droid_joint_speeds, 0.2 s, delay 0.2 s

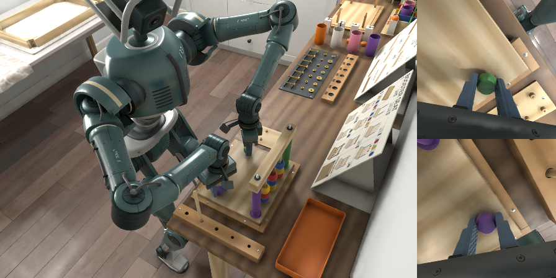R joints 84 37 -104 122 -103 78 -70, 339 -110 51, -1 0 -100, -39 -92 0, 29. L joints 107 24 -128 121 -92 56 129, 337 94 52, -1 0 -100, -59 81 1, 29. Torso joints 402. Base. Camera 707 -630 943, -42 56 -72, 84 53 -7

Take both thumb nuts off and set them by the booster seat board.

[0.00, -0.02, -0.01, 0.00, 0.00, 0.02, 0.02, 0.84, 0.00, 0.00, 0.00, -0.01, 0.02, 0.01, -0.02, 0.84, -0.001, 0.000, 0.000, 0.00]
